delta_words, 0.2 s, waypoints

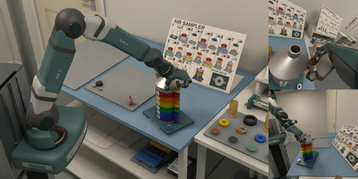R 132 884 1292, -4 98 20, 98 1 17, 19, tips 15 23 107, 17 70 108, 6 43 68. Base. Camera 1085, -3 56 83, 100 6 0

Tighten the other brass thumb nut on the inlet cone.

R right 0 tipaway 0 close 1t501501499i500501500m500500504
